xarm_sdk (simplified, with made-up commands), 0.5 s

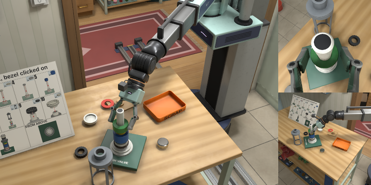R 746 540 151, 59 45 -67, 61 -79 0, 65. Camera 1029 1316 1021, -31 -68 -66, -91 41 1
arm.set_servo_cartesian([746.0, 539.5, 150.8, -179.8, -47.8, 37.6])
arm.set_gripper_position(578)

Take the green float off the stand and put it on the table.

arm.set_servo_cartesian([745.9, 539.5, 165.0, -179.9, -47.8, 37.6])
arm.set_gripper_position(401)
